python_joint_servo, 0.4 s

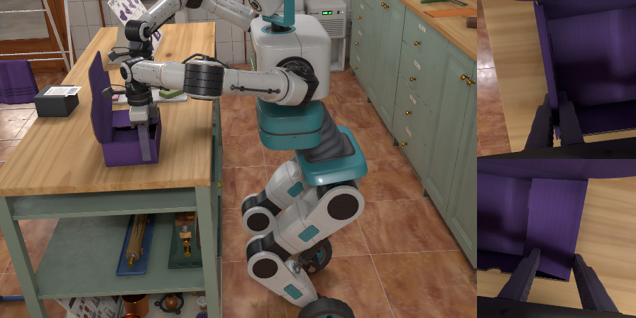R joints 120 10 -115 80 -57 78 59, 481 -25 74, 0 0 -100, 3 -100 0, 52. L joints 115 37 -115 98 -71 79 56, 474 181 29, 1 0 -100, 2 -100 0, 9. Torso joints 211. Base. Camera 254 1517 762, -3 -87 -50, -100 6 -4
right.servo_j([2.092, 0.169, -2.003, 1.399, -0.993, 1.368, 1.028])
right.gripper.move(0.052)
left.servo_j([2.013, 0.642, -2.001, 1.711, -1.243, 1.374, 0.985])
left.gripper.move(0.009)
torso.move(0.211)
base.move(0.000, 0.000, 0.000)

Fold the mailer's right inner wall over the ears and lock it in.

right.servo_j([2.077, 0.164, -2.011, 1.401, -1.005, 1.354, 1.034])
left.servo_j([2.008, 0.642, -2.008, 1.717, -1.253, 1.367, 0.988])
left.gripper.move(0.000)
